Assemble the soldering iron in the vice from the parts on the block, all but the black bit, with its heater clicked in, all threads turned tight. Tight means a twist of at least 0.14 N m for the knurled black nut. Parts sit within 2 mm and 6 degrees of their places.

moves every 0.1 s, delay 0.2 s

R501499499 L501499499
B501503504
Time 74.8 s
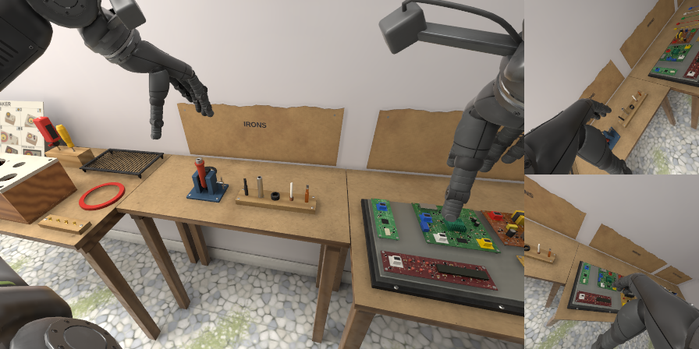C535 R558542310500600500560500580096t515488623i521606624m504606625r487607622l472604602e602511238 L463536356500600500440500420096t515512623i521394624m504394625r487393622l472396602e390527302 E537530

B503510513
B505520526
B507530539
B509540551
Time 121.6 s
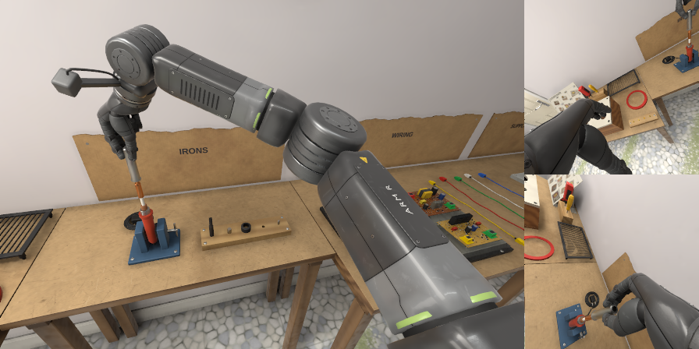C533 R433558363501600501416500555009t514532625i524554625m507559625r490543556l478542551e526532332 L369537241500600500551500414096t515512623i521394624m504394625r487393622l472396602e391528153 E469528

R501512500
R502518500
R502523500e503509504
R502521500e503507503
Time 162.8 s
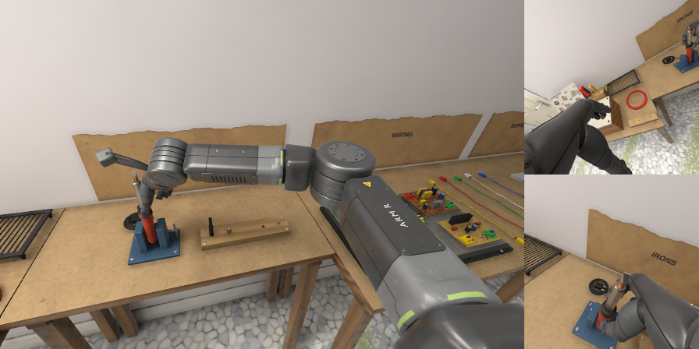C533 R434595363466593485461500592035t514521625i524572625m506572626r490541561l478541555e538549338 L369537241500600500551500414096t515512623i521394624m504394625r487393622l472396602e391528153 E469528

R499499502500464500500r500500502l501499503
R499499502500464500500m501500500
R499499500500470501500r500500502e478510496
R500499499500478502500
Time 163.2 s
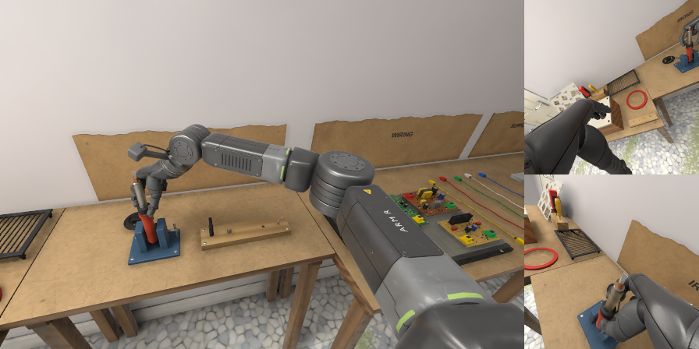C533 R433595364479593470420501560035t515521625i524572625m506572626r490540565l479539559e539554338 L369537241500600500551500414096t515512623i521394624m504394625r487393622l472396602e391528153 E469528

R501498499501487501500
hold
R501499499500499500500
R501499500
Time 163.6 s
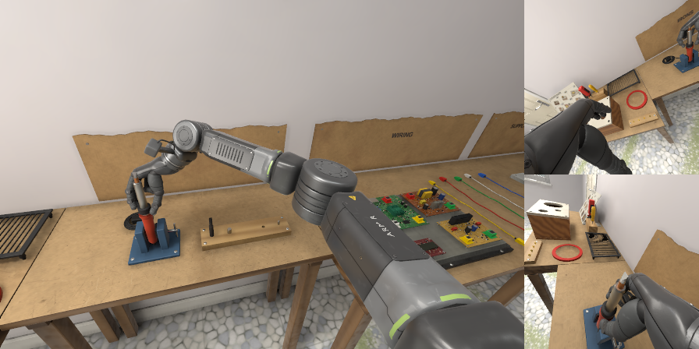C533 R433595364486593465407500537035t515521625i524572625m507572626r490540566l479539559e532557336 L369537241500600500551500414096t515512623i521394624m504394625r487393622l472396602e391528153 E469528

hold
Rt500503500i500499500m500498500
R502499500500501500500t500506500i500495500m500494500
R502499500500503500500t500506500
R502498500500505500500t500506500i500495500m500494500
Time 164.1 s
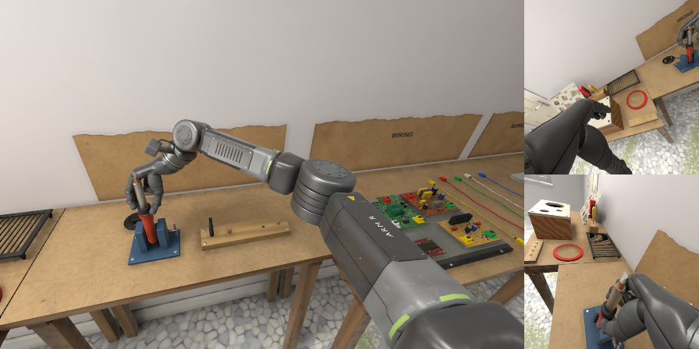C533 R433595364487593465407500536033t515523625i524571625m507571626r490540566l479539559e531557336 L369537241500600500551500414096t515512623i521394624m504394625r487393622l472396602e391528153 E469528

R502498499500507500500t500503500i500495500
R502499499500512500500t500502499i499500500m500498499
R502499499500519500500t501508498i499497499m499495498r500500499
R503499498501527500500t502516495i499494498m499492496r500500497l500500498
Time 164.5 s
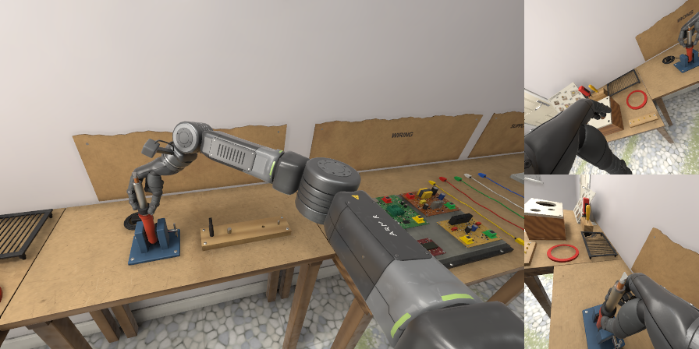C533 R433595364485593466409500542025t515527625i524567626m507567626r490540566l479539559e533557337 L369537241500600500551500414096t515512623i521394624m504394625r487393622l472396602e391528153 E469528

R503498498501532500500t503522493i499491497m499489496l501500497
R503499498500535500500r500500497e508488501
R502499498499537501500i499491497r500500497l501501497e500496500
R502498498500542501500t503519494r500500497
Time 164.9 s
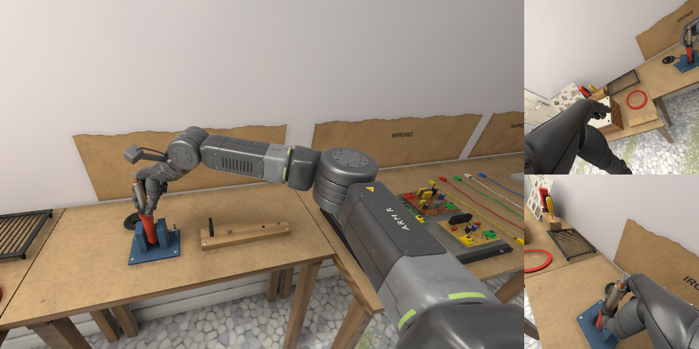C533 R434595364473593475432500574022t515528624i524566625m506566625r490540564l479539557e540552338 L369537241500600500551500414096t515512623i521394624m504394625r487393622l472396602e391528153 E469528

R502498497500544500500r500500497l500500498
R501498497500549500500r500500497l500500498
R501498497500555500500
R500498497500557500500i498491498r500501497l500501498e440496481
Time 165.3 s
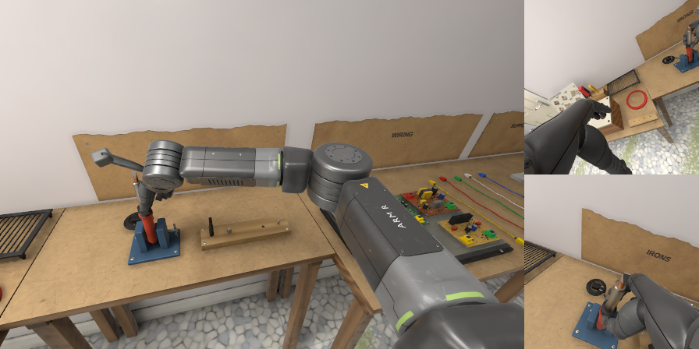C533 R434595363464593491477500597022t515529624i524566625m506566625r490540561l479540555e537550338 L369537241500600500551500414096t515512623i521394624m504394625r487393622l472396602e391528153 E469528

R500498497500553500500
R500498498500544500500
R500498498500537500500t503520494r499501499l500501499
R501498499500525500500
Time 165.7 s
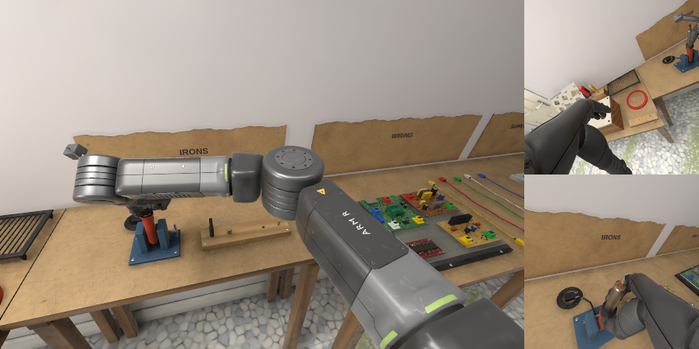C533 R434596363469593521556500583022t514528624i524566625m506566625r490541557l479541552e516549332 L369537241500600500551500414096t515512623i521394624m504394625r487393622l472396602e391528154 E469528

R501499499500514500500
R502498500500506500500r500501499
R502498500500504500500
R502498500500504500500
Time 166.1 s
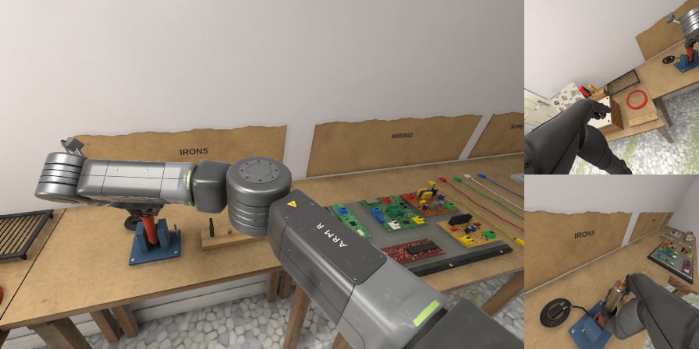C533 R434595363477593529578500563022t514528624i523565625m506566626r490542557l478542551e503551324 L369537241500600500551500414096t515512623i521394624m504394625r487393622l472396602e392528154 E469528

R502498499500504500500
hold
hold
R502498500500497500500t503518495i499492498m500491497
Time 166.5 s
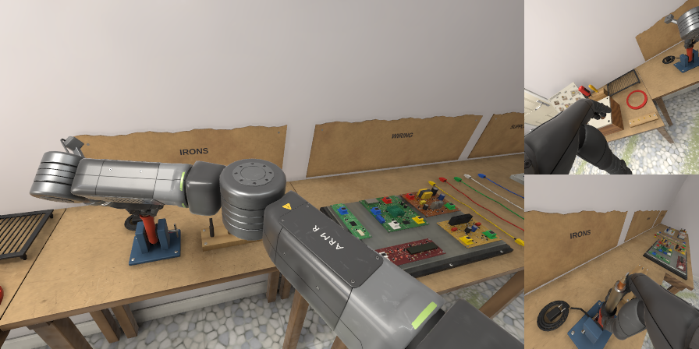C533 R434595363479593531582500558022t514528624i523565625m506565625r490542556l478542551e501551322 L369537241500600500551500414096t515512623i521394624m504394625r487393622l472396602e392528154 E469528

R502498500500493500500t501508498i500496499m500496499e507496505
R502498501500483501500t499500500i500501500m500501500
R503498502500473501500t499499500
R503499503500461500500t500499500i500502500m500502500e546495525
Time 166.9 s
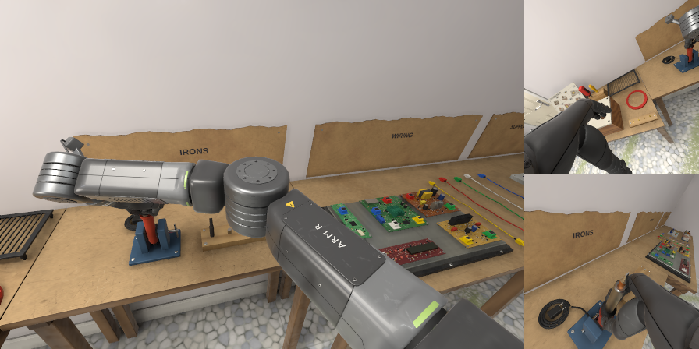C533 R434595363478593530579500561023t515527624i524565625m506565626r490542556l478542551e502551323 L369537241500600500551500414096t515512623i521394624m504394625r487393622l472396602e392528154 E469528

R503499503500452500500t500499500i500502500m500502500
R503499502499448500500t499497500i500504500m500504500
R503499502499447500500t500496500i500504500m500504500r500500503l500499501e555502517
R502499502500446500500t500497499r500499504l501498505
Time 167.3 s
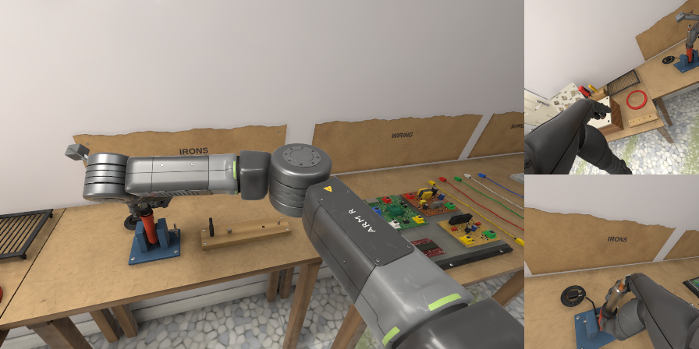C533 R434595364465593512531500595029t515524625i524568625m506568626r490542556l478542551e519549333 L369537241500600500551500414096t515512623i521394624m504394625r487393622l472396602e391528154 E469528

R501499502500447501500r500498507l500499504e537502507
R500499503500453501500t501500500r500499504l500499503
R499498503500459501500t500501500r500501503l500500502
R499499502499462501500r500500502
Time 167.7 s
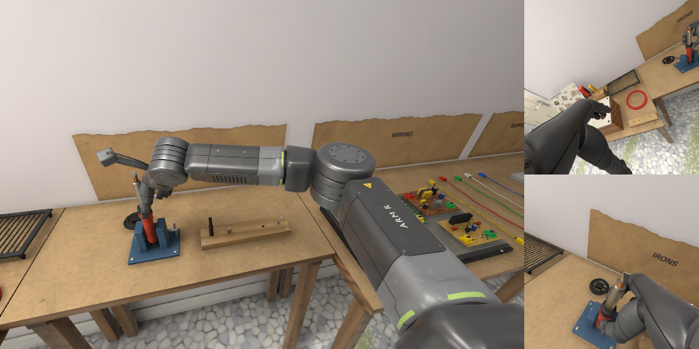C533 R434595363466593485460500592035t515521624i524571625m506572626r490541562l478540555e538550338 L369537241500600500551500414096t515512623i521394624m504394625r487393622l472396602e391528153 E469528

R499499503499463501500r500500502l501500502
R499499502500465501500
R499499500501470501500r500500502l500500502
R500499499501478501500
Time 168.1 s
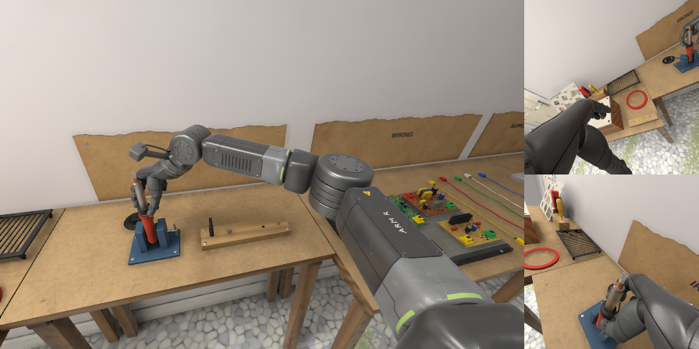C533 R433595364478593469419501559035t515522624i524571625m506572626r490541564l479540557e539555338 L369537241500600500551500414096t515512623i521394624m504394625r487393622l472396602e391528153 E469528

R501499499500488500500r500499501
R502498500500496500500
Rl501499501
hold
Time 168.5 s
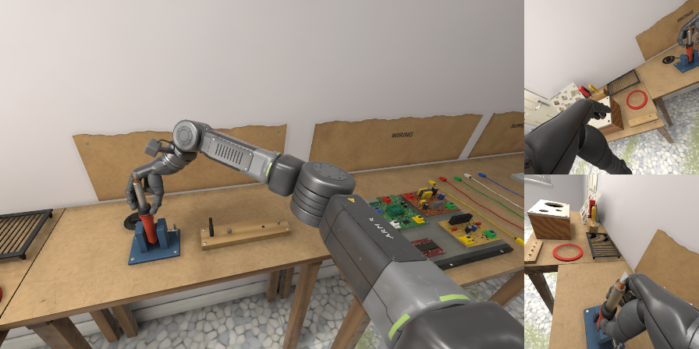C533 R433595364487593464407500535035t515522624i524571625m506572626r490541566l478540559e531559336 L369537241500600500551500414096t515512623i521394624m504394625r487393622l472396602e391528153 E469528

Rt500502500i500498500m500497499
R501499500500501500500t500504500i500495500m500494499
R501499499500503500500t500504500
R501499499501505500500t500504500i500495500m500495500e507496501
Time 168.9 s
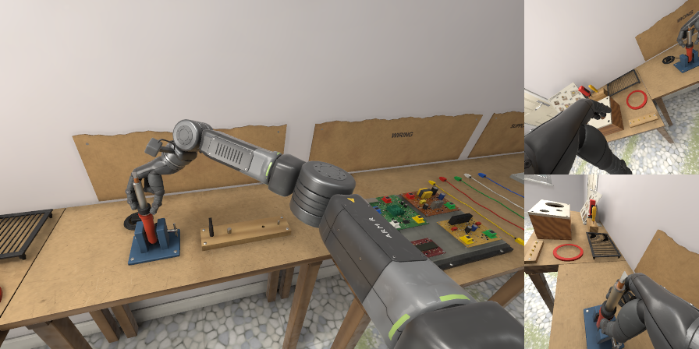C533 R433595364487593465407500536033t515523624i524571625m506570625r490540566l479539560e531558336 L369537241500600500551500414096t515512623i521394624m504394625r487393622l472396602e391528153 E469528

R502499499500507500500t500503500i500495500m500501500
R503499499500513500500t500499500i500499500m501500500
R503500499500521500500t501506499i499497499m500497499r500500499l500500499
R503499499500528500500t502512497i499494498m500493498r500500497l500500497
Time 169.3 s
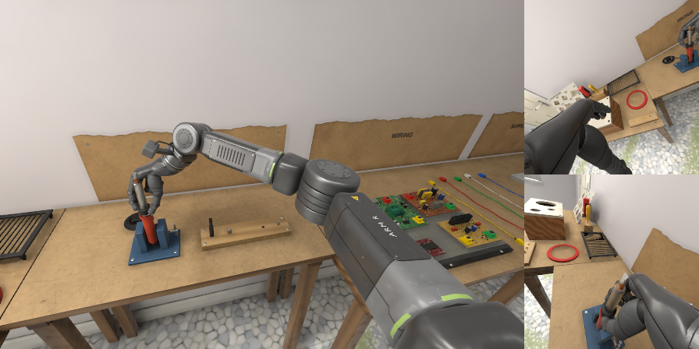C533 R433595364484593466410500543026t514526624i524566626m506567625r490540566l479539560e533558337 L369537241500600500551500414096t515512623i521394624m504394625r487393622l472396602e391528153 E469528

R504499498500533500500t501511497l501500497
R504499498500536500500t501512497i499494498r500500497e508490501
R503499497500538500500t501512497i499493498m500493498r500500497l501501497e498498500
R502499497500542500500t501514496i498491497m500492497
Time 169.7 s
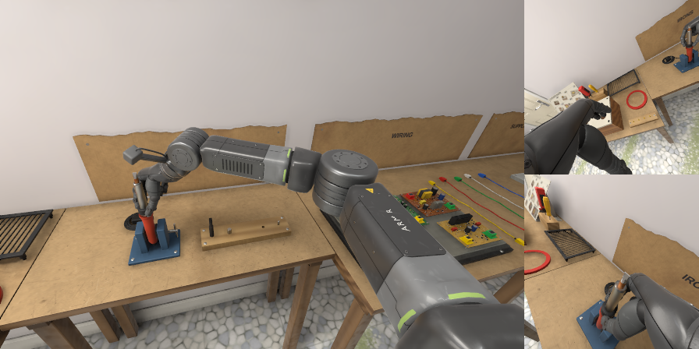C533 R434595364472593476434500575023t515528624i524566625m506567625r490540563l479539557e540553338 L369537241500600500551500414096t515512623i521394624m504394625r487393622l472396602e391528154 E469528

R502499497500545500500t501517495i498490497m499490496r500500497
R501498497500551500500r500500497l500500498
R501498496500556500500l500500498e447494486
R501498496500555501500r500501497l500500498e441495481
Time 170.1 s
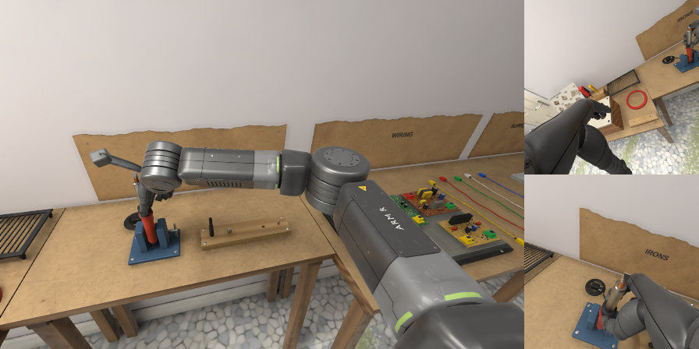C533 R434595363464593492479500598023t515528624i524566625m507566625r490540561l479540555e536552338 L369537241500600500551500414096t515512623i521394624m504394625r487393622l472396602e391528153 E469528

R500498497500551500500e442498476
R500499497500543500500
R501498497500534500500m500492497r499501499l500501499
R501498498500522500500
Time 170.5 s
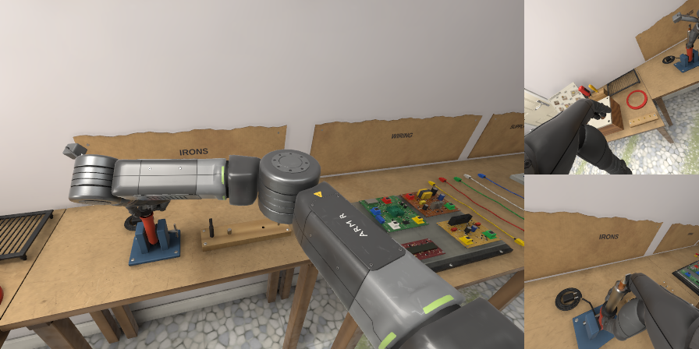C533 R433596363470593522559500581022t514528624i524565625m506566625r490541557l479540552e515551331 L369537241500600500551500414096t515512623i521394624m504394625r487393622l472396602e391528154 E469528

R502498499500511500500
R502498499500505500500r500502499l500501499
R502498499500504500500
R502498499500503500500
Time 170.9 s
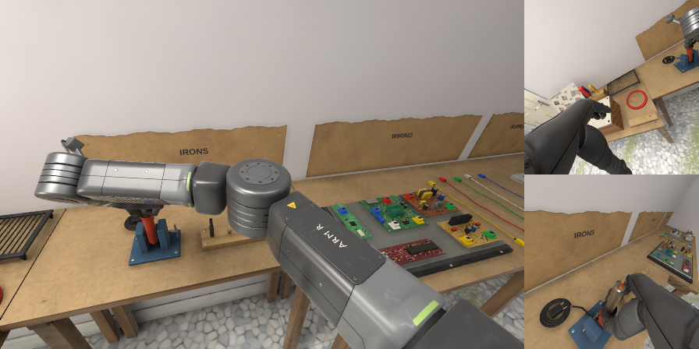C533 R434596363477593529579500562022t514528624i524565625m506566625r490541556l478541551e503552324 L369537241500600500551500414096t515512623i521394624m504394625r487393622l472396602e392528154 E469528

R502498499500503500500
hold
R502498499500501500500
hold
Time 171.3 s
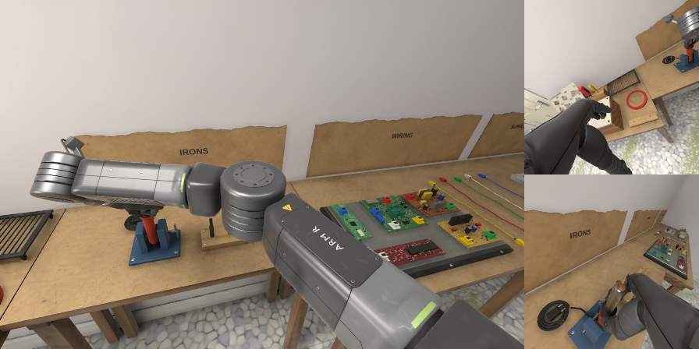C533 R434596363478593530581500558022t514528624i524565625m506566625r490543556l478542551e501552322 L369537241500600500551500414096t515512623i521394624m504394625r487393622l472396602e391528153 E469528

hold
R502498499500497500500t501510498i499495499m500495499
R502498500500492500500t500501500i500499500m500499500
R503498500500482500500t500499500i500501500m500501500e521496515
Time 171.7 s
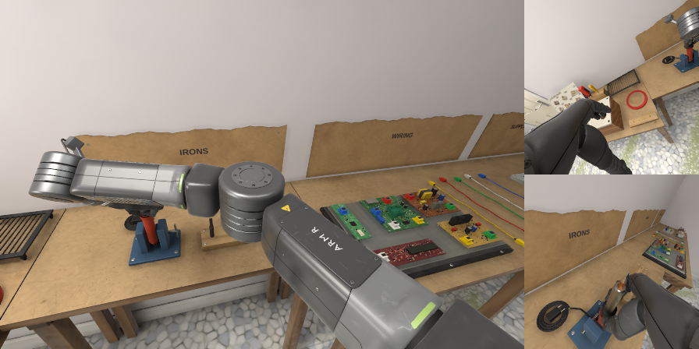C533 R434596363479593531582500557023t514528624i524565625m506566625r490543556l478542551e501552322 L369537241500600500551500414096t515512623i521394624m504394625r487393622l472396602e391528153 E469528

R503499501500472500500t499499500i500501500m500502500
R503499503500460501500t499498500i500502500m500502500
R503499503500452501500t499498500i500502500m500503500e556497526
R504499503499448500500t500497500i500503500m500503500
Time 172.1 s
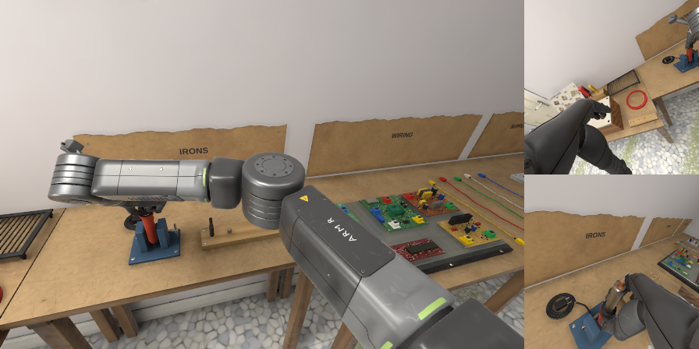C533 R434595363471593524562499578027t515525624i524567625m506567625r490543556l478542551e508551327 L369537241500600500551500414096t515512623i521394624m504394625r487393622l472396602e391528154 E469528

R503499503499447500500
R501500503500447500500i500502500r500499504l500499503e546505511
R500499503500447501500m500501500e536501507
R500498503500452501500i500501500r500498507l501498506
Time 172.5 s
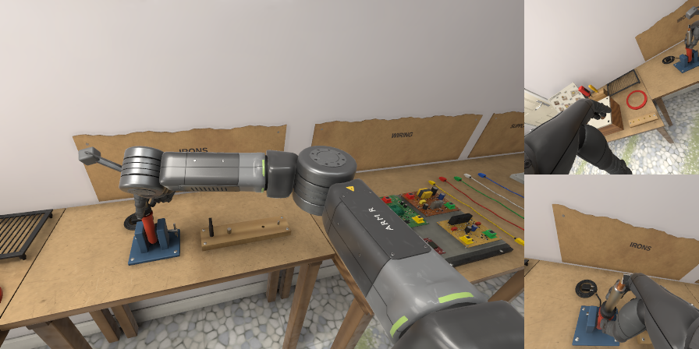C533 R434595364463593501504500600032t514523624i524570625m506570625r490543556l478542551e530551336 L369537241500600500551500414096t515512623i521394624m504394625r487393622l472396602e391528154 E469528

R500497503500459502500i500501500l501499503
R499499502500463501500r500500503l500500502
R499499503500463500500r500500502l500500502
R499499502500464500500r500500502
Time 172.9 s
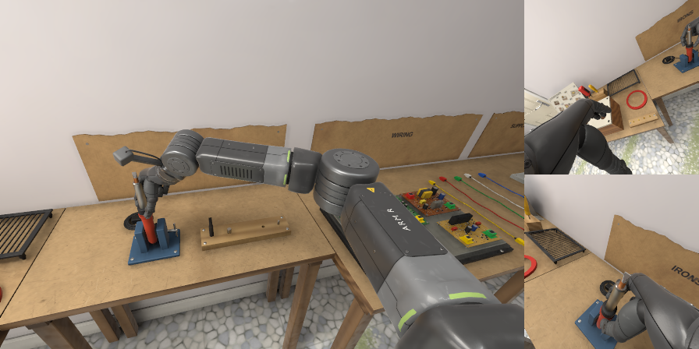C533 R434595363470593478441500581034t514522624i524571626m506571625r490541562l479539556e540553338 L369537241500600500551500414096t515512623i521394624m504394625r487393622l472396602e391528153 E469528

R500499501500470501500r500499503
R500499500500479502500l500500502
R501499499500489501500
hold
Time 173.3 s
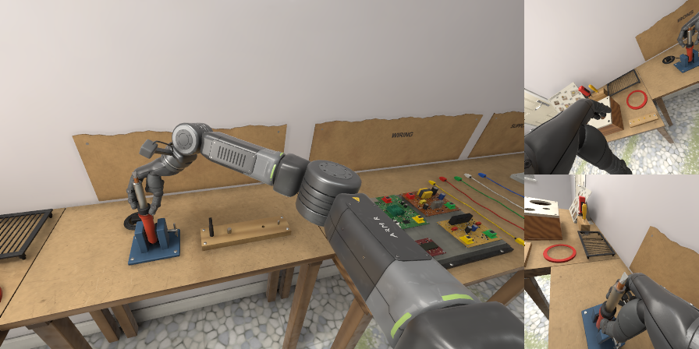C533 R433595364484593466411501545034t514522624i524572626m506571625r490541565l478539558e534558337 L369537241500600500551500414096t515512623i521394624m504394625r487393622l472396602e391528153 E469528

Rl501500501
hold
Rt501503500i500497500m500497500
R502499500501501500500t501505500i500494500m500495500
R502499500501503500500
R502498500500505500500t500504500i500494500m500495500e505495501
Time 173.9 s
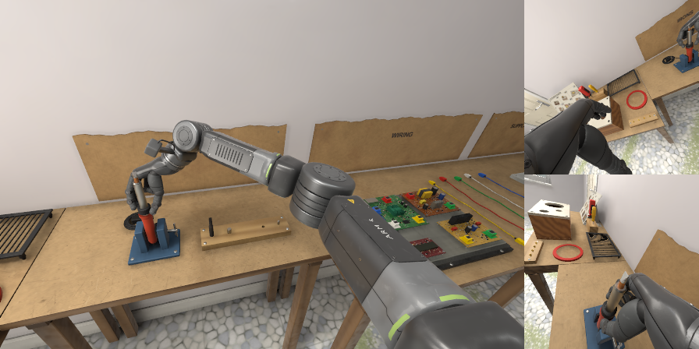C533 R433595364486593465407500536033t514523624i524571626m506571625r490540566l479539560e531559336 L369537241500600500551500414096t515512623i521394624m504394625r487393622l472396602e391528153 E469528

R502498499499508500500t500499500i500499500m500495500e507494502
R502498499500514500500t500503499i499497499m500498499
R503499499500521500500t501511497i499494498m500496498r500500498l500500498
R503499499500529500500t502519495i499491497m500492496r500500497
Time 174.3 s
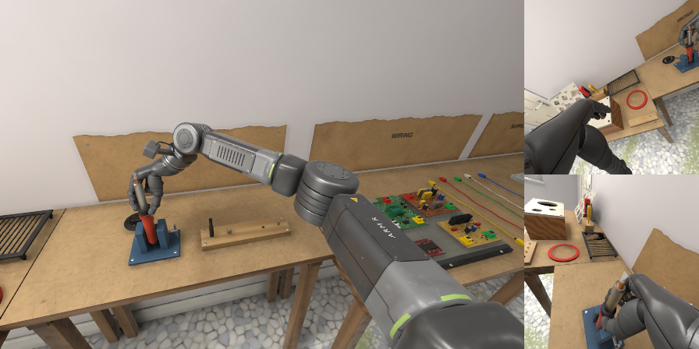C533 R433595364484593466409500542025t515526625i524566626m506566626r490540566l479539560e533558337 L369537241500600500551500414096t515512623i521394624m504394625r487393622l472396602e391528153 E469528

R503499498500534500500t502517496l501500497
R503498498500536500500t502517496i499491498m500492497r500500497
R503499498500538500500t503519494i498490497m500491496r500500497l501500498
R502499498500541500500r500500497l500500498
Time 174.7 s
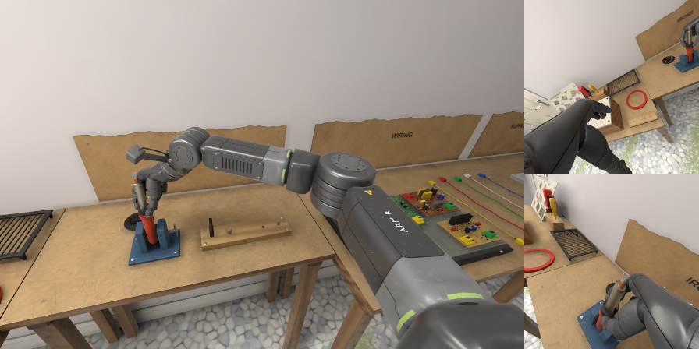C533 R433596364473593474431500572022t515528624i524565625m506566625r490540564l479539558e540553338 L369537241500600500551500414096t515512623i521394624m504394625r487393622l472396602e391528154 E469528

R502499497500543501500r500500497l500500498
R501498497500550501500m499491497r500500497l500500498
R500499497500556500500
R500498497500556500500r500501497l500501498e440498481
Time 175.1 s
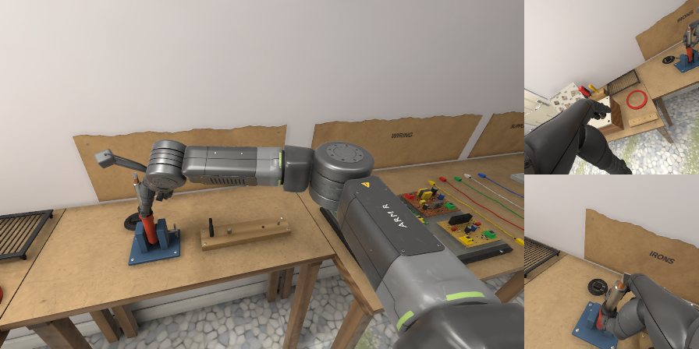C533 R434596364465593490472500596022t515528624i524565625m506566625r490540561l479540555e536549338 L369537241500600500551500414096t515512623i521394624m504394625r487393622l472396602e391528154 E469528

R500498497500551500500
R500498498500542500500
R500499499500535500500r499501499l500501499
R501498499500525500500
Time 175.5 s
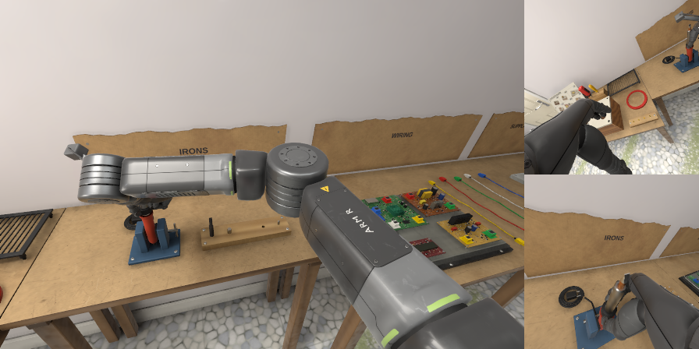C533 R434595363468593520552500585022t515528624i524565625m506565625r490541557l479540553e515549331 L369537241500600500551500414096t515512623i521394624m504394625r487393622l472396602e391528154 E469528

R501498499500517500500
R501499500500509500500r500502499l500501499
hold
hold
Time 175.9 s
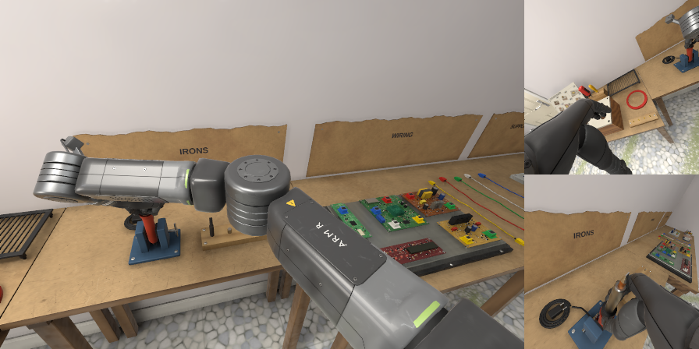C533 R434595363477593530579500562022t514528624i524565625m506565625r490541557l478541552e502551323 L369537241500600500551500414096t515512623i521394624m504394625r487393622l472396602e392527154 E469528

R502498500500497500500t503515496i499492498m500493498
R502498500500492500500t501506499i500497499m500497499e509495506
R503498501500483500500t500499500i500501500m500501500r500499500
R503498501500473500500i500501500
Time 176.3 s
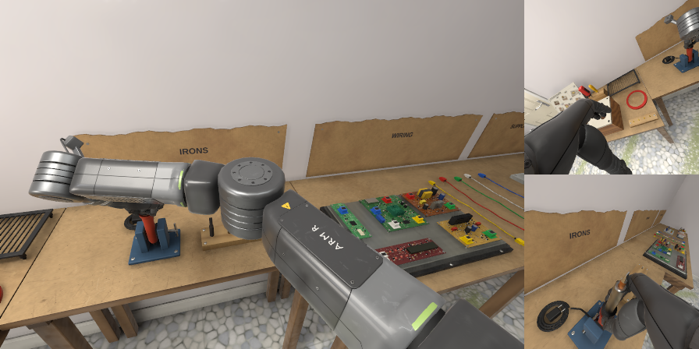C533 R433595363479593531582500557022t514528624i524565625m506565625r490543556l478542551e501551322 L369537241500600500551500414096t515512623i521394624m504394625r487393622l472396602e392527154 E469528

R503499502500461500500t499499500i500502500m500502500
R503499503499452500500t499499500i500503500m500503500e557496526
R504499502499448500500t499497500i500504500m500504500
R503499502499447501500t499497499e555501517
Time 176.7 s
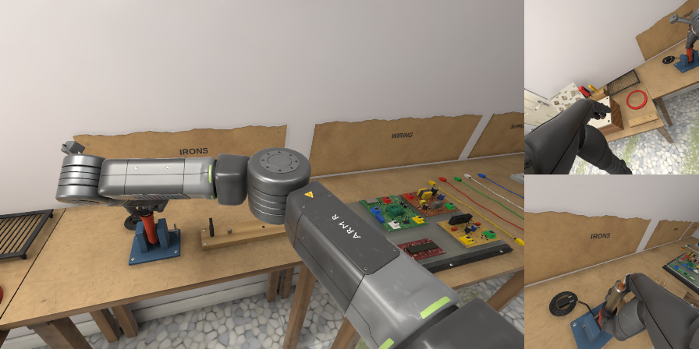C533 R434595364471593524562499578026t515525624i524566625m505567625r490542556l478542551e513549330 L369537241500600500551500414096t515512623i521394624m504394625r487393622l472396602e392528154 E469528

R502499502499448501500
R500499502500449501500t500499500i500501500m500501500r500500503l501498502e536502506
R500499502500454501500i500501500r500499504l500499503
R499498503500460501500t501500501i500501500m501501500r500499508l500499504
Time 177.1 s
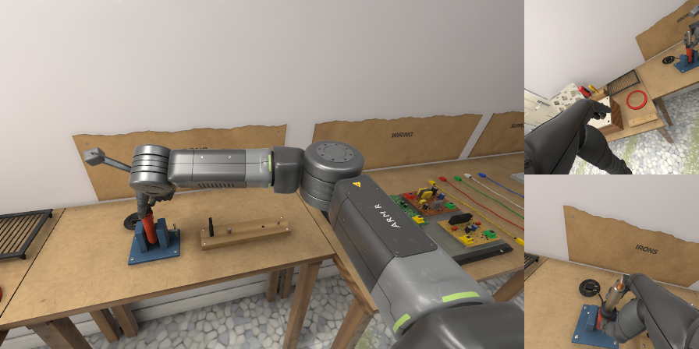C533 R434595364464593494485500599033t514522624i524570625m506571625r490542556l478542551e535549337 L369537241500600500551500414096t515512623i521394624m504394625r487393622l472396602e391528154 E469528

R499499502500463501500r500499506l500499503
R499499503500464500500l501497504
R499499502500464500500r500500502l501498503
R499499500500470501500r500500502l501500504
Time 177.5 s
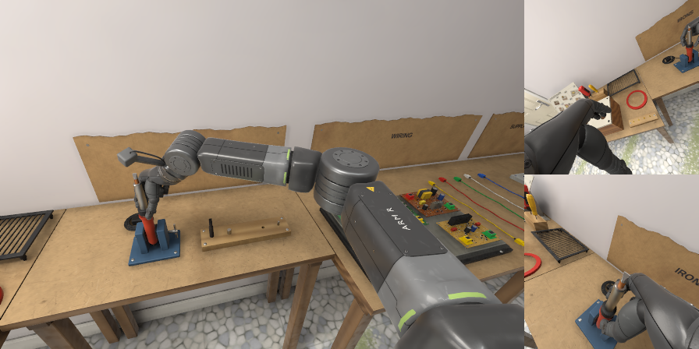C533 R433596364473593475433500574035t515521625i524571625m506572625r490541563l478541555e540553338 L369537241500600500551500414096t515512623i521394624m504394625r487393622l472396602e391528154 E469528

R500499499500478501500l500500502
R501499499501487501500l500500501
hold
hold
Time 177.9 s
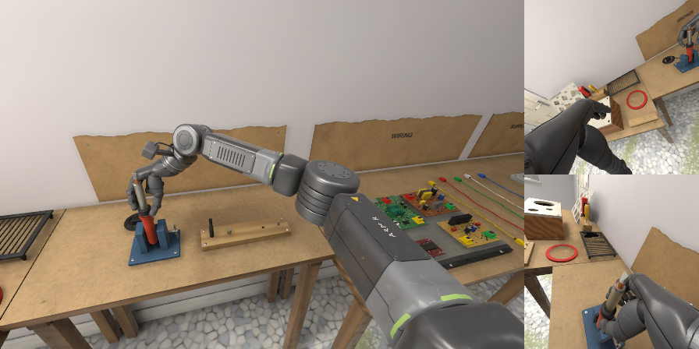C533 R433596364485593465408500540035t515522625i524571625m506572625r490540566l479539559e532558337 L369537241500600500551500414096t515512623i521394624m504394625r487393622l472396602e391528153 E469528

R502498500500500500500
hold
Rt500503500i500499500m500498500
R501499500500501500500t500506500i500495500m500495500
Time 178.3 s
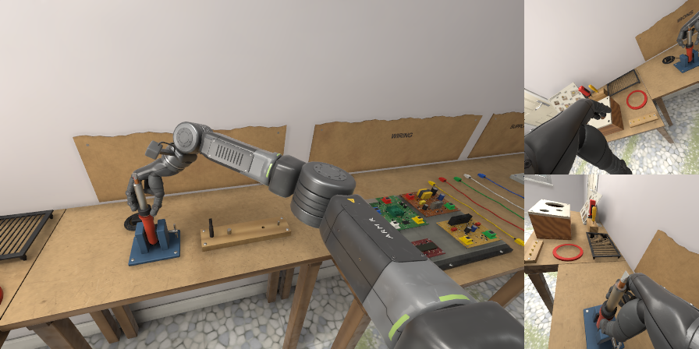C533 R433596364486593465407499536035t515522625i524571625m506572625r490540566l479539559e531559336 L369537241500600500551500414096t515512623i521394624m504394625r487393622l472396602e391528154 E469528

R501499500500503500500
R502499500500505500500t500505500i500495500m500495500
R502499499500507500500t500501500i500495500m500495500
R502499499500513500500t500503499i500499500m500499500e513492504
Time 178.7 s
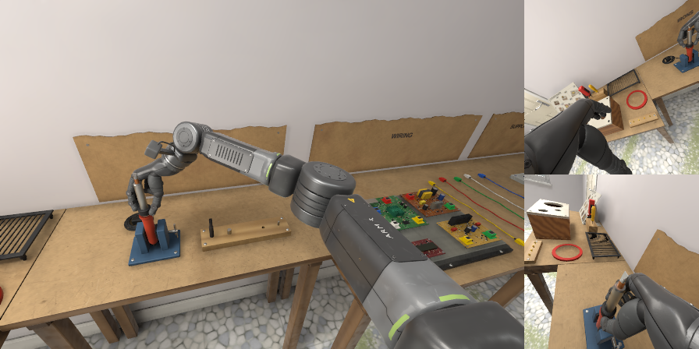C533 R433596364486593465407500536028t515525625i524569625m506569625r490540566l479539559e531559337 L369537241500600500551500414096t515512623i521394624m504394625r487393622l472396602e391528154 E469528

R503499499500519500500t501511497i499496499m500496498r500500498l500501499
R504499499500527500500t503519495i498493498m499493497r500500497l501500497
R503499498500532500500t503521494i498491497m499491496l501501497
R503499498500535500500i498489497m499490496r500500497e507490501
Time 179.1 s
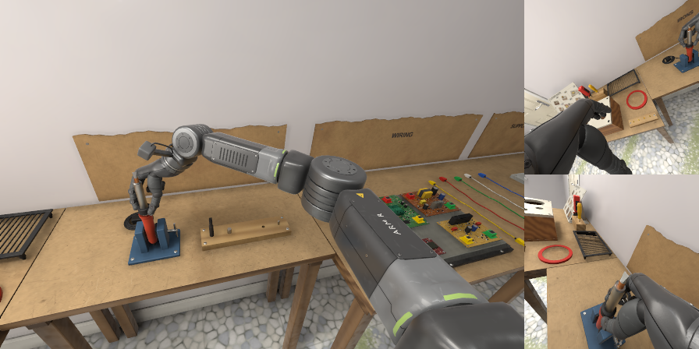C533 R434595364480593468415500553024t514527624i524566626m507567626r490540566l479539559e537555338 L369537241500600500551500414096t515512623i521394624m504394625r487393622l472396602e391528153 E469528

R502499498500537500500r500500497l501500498e498499500
R502499498500541501500l500500498
R502499497500544501500r500500497l500500498
R501499497500550500500
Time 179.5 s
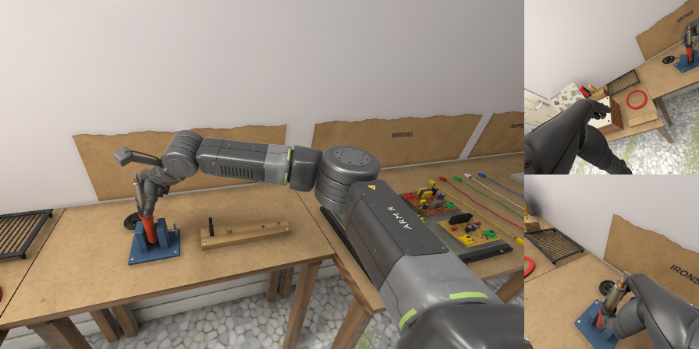C533 R434595364469593481448500586022t515529624i524566625m506566625r490540562l479540556e540551338 L369537241500600500551500414096t515512623i521394624m504394625r487393622l472396602e391528154 E469528

R500499497500555500500r500501497l500501498e449494487
R500499497500556500500
R500498497500552500500
R500499498500539500500t503520494m500491497r499501498l500501499
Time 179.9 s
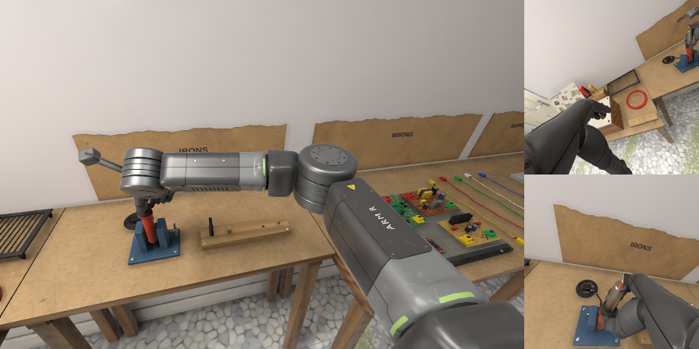C533 R433595363463593505514500599022t515528624i524566625m506566625r490541559l479540553e528550336 L369537241500600500551500414096t515512623i521394624m504394625r487393622l472396602e391528154 E469528

R502499501500490500500e509499504
hold
hold
hold
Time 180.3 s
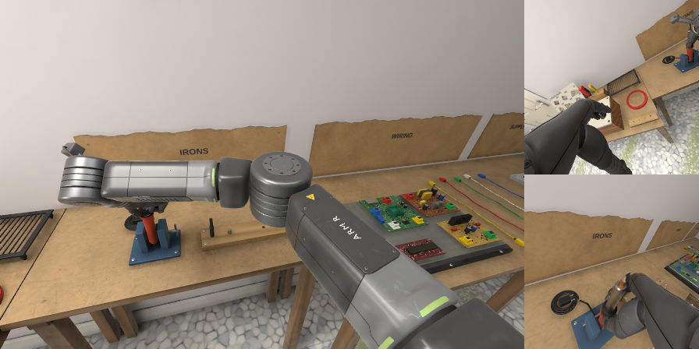C533 R434596364469593520553499585022t514529624i523566626m506566625r490542557l478541552e515551331 L369538241500600500551500414096t515512623i521394624m504394625r487393622l472396602e392528154 E469528

R500499500500500500500
R501499500500501500500
R501499499500506501500
R501499499500513501500t501521493m500492497r500501499l500501499
